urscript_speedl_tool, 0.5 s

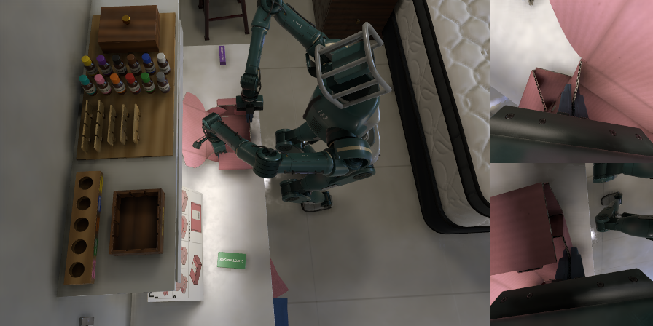R 35 1454 755, 1 96 -29, 100 0 5, 3. L -90 1470 591, 10 96 -26, -33 28 90, 2. Base. Camera 1514, 1 93 35, 100 -1 0

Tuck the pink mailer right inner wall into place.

speedl(in_tool([0.000, 0.000, 0.000, 0.00, 0.00, 0.00]), a=5) # right
rq_move(247) # right
speedl(in_tool([-0.014, -0.020, 0.009, -0.41, 0.43, 0.26]), a=5) # left
rq_move(248) # left
set_base([0.000, 0.000, 0.000])
